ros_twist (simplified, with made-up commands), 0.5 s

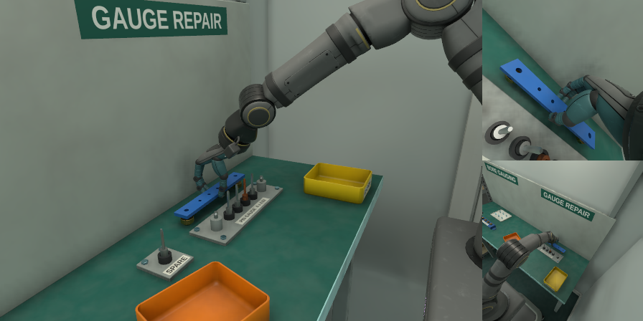R 596 17 832, 0 0 -100, 100 -1 0, 28, tips 13 19 105, 20 59 106, 6 59 105. Base. Camera 199 552 1142, 48 -80 -35, -86 -51 -3

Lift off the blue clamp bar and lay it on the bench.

twist: {linear: {x: -0.001, y: 0.000, z: -0.007}, angular: {x: 0.00, y: 0.00, z: 0.00}}
gripper: {position: 0.013}
thumb: {thumb_x: 0.000, thumb_y: -0.003, thumb_z: 0.001}
index: {index_x: 0.000, index_y: 0.003, index_z: 0.000}
middle: {middle_x: 0.000, middle_y: 0.003, middle_z: 0.001}
cmd_vel: {linear: {x: 0.000, y: 0.000}, angular: {z: 0.000}}
